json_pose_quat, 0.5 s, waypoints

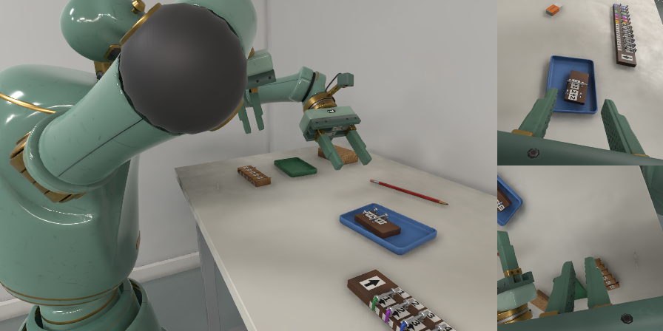R 436 -167 183, 24 17 -96, -96 19 -21, 14. L 616 -210 107, 12 -79 -61, -99 -16 1, 54. Camera 316 -710 295, 18 93 -33, 98 -21 -4
{"right": {"position": [0.436, -0.167, 0.183], "rotation": [0.148, -0.637, 0.757, -0.015], "gripper": 0.014}, "left": {"position": [0.616, -0.210, 0.107], "rotation": [0.290, 0.682, -0.581, 0.336], "gripper": 0.054}}

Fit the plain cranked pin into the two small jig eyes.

{"right": {"position": [0.436, -0.167, 0.184]}, "left": {"position": [0.615, -0.207, 0.111], "rotation": [0.292, 0.680, -0.584, 0.334], "gripper": 0.057}}
